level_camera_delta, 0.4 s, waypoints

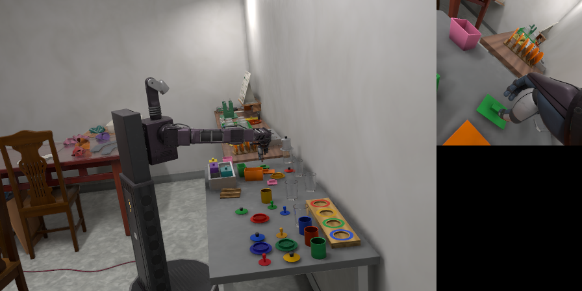R 180 691 2200, -2 100 3, -5 -3 100, 25, tips 12 20 105, 20 59 106, 5 58 105, -8 34 56, -18 32 50. Base. Camera 752, -3 25 97, 99 11 0

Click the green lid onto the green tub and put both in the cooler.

R504517500500499499500t500500500i500501500m500501500r500500499l501500499
